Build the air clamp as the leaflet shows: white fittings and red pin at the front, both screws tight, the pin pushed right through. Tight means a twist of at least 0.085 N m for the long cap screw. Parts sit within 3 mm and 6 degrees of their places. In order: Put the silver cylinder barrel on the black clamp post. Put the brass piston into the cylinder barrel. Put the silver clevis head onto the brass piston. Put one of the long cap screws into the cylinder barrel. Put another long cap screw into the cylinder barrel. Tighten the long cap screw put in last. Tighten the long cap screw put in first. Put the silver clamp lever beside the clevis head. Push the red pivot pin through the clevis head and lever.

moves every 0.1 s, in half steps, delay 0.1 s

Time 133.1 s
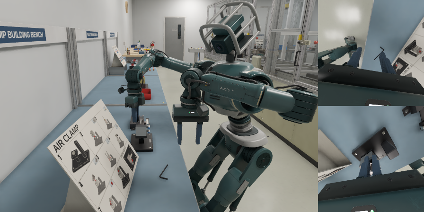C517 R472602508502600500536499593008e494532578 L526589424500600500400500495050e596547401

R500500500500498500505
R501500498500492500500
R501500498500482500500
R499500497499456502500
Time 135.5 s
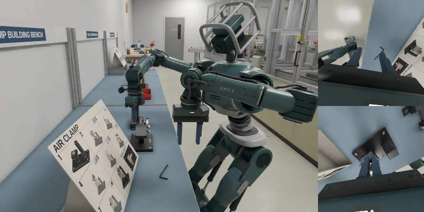C517 R472602508502600500536499593008e494532578 L526589424500600500400500495050e596547401

R500500500500498500506
R500502500500492500500
R499502497500482500500
R499500497500456500500
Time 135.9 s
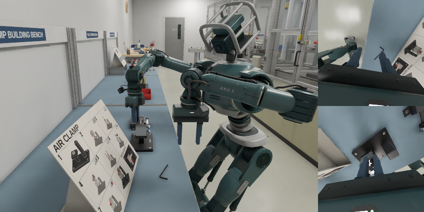C517 R472602508502600500532499595014e494532578 L526589424500600500400500495050e596547401

R501500496497428501500
R501500496497414501500
R499500497500418500500
R499500497500450500500
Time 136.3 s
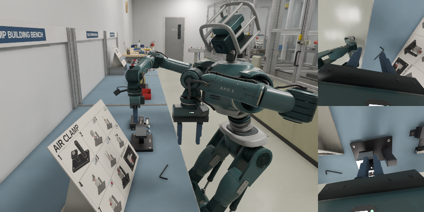C517 R472602507501600500481500598014e493535578 L526589424500600500400500495050e596547401

R501500498500482500500
hold
hold
hold
R500500500500500500486
